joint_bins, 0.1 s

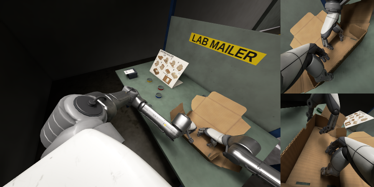R joints 52 49 -84 103 56 -30 7, 582 -113 869, 1 0 -100, 41 91 0, 56, tips 13 15 134, 24 87 135, 7 87 135, -11 87 131. L joints 44 34 -81 116 14 -73 73, 514 4 909, -4 1 -100, -91 40 4, 50, tips 13 -18 134, 25 -83 136, 7 -84 135, -11 -84 131. Torso joints 865. Base. Camera 115 55 1566, 51 48 -72, 69 -73 0

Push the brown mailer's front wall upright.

128 128 128 128 128 128 128 137 128 128 128 128 128 128 128 128 128 128 128 128 128 126 128 122 128 132 127 122 128 128 128 128 128 128 128 128 128 128 128 128 128 128 128 128
